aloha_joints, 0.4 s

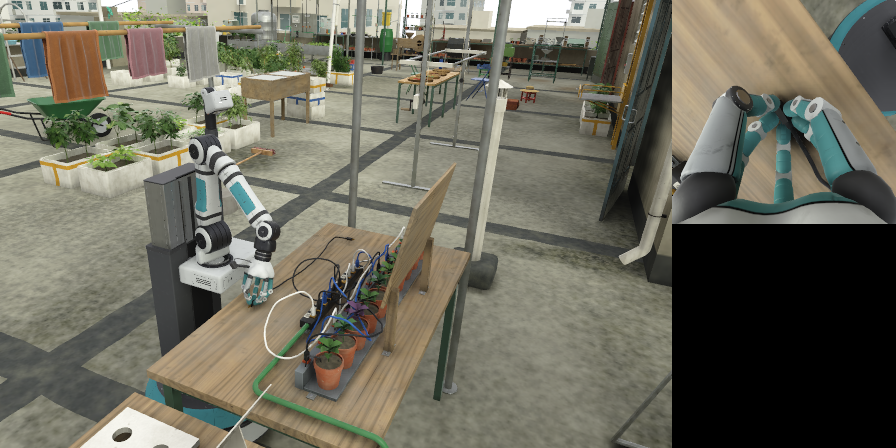R joints 16 -8 138 -28 50 -81, 363 -180 18, -4 -36 -93, 12 92 -36, 23, tips 0 -21 146, 11 -3 146, 10 14 146, -12 15 145, -13 -4 146. Torso joints 480. Base. Camera 1231 -1438 983, -37 84 -40, 91 42 3
[0.279, -0.134, 2.402, -0.488, 0.873, -1.409, 0.14, 0.000, -0.021, 0.146, 0.011, -0.003, 0.146, 0.010, 0.014, 0.146, -0.012, 0.015, 0.145, -0.013, -0.004, 0.146, 0.480, 0.000, 0.000, 0.000]

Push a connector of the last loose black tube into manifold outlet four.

[0.280, -0.133, 2.402, -0.490, 0.871, -1.408, 0.20, 0.000, 0.015, 0.117, -0.033, 0.011, 0.093, -0.018, -0.024, 0.099, 0.016, -0.022, 0.100, 0.032, 0.011, 0.094, 0.480, 0.000, 0.000, 0.000]
